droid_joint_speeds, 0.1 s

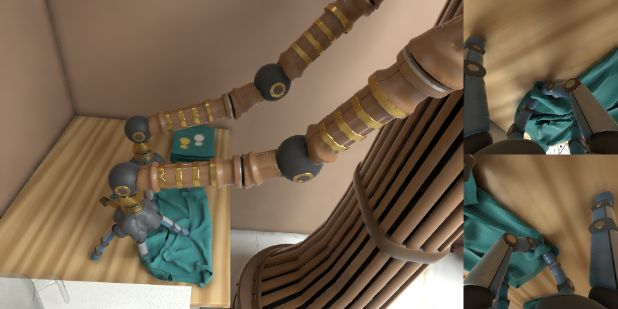R joints -23 32 5 43 -3 -79 90, 679 -8 16, -8 -2 -100, 34 -94 -1, 14, tips 0 -17 176, 134 0 168, 0 17 175, -128 0 171. L joints -37 23 52 66 -17 -85 107, 640 191 15, -7 -3 -100, 45 -89 0, 12, tips 0 16 175, 135 0 166, 0 -16 174, -127 0 172. Torso joints 624. Camera 410 694 827, 1 -77 -63, -99 -11 12

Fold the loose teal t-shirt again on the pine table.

[0.00, 0.00, 0.00, 0.00, 0.00, 0.00, 0.00, 0.91, 0.000, 0.042, -0.017, -0.017, 0.000, 0.018, -0.004, -0.049, -0.021, 0.033, 0.000, 0.027, 0.00, 0.00, 0.00, 0.01, 0.00, -0.01, 0.00, 0.92, 0.000, -0.035, -0.020, -0.038, 0.000, 0.031, 0.000, 0.054, -0.030, 0.026, 0.000, 0.019, 0.000]
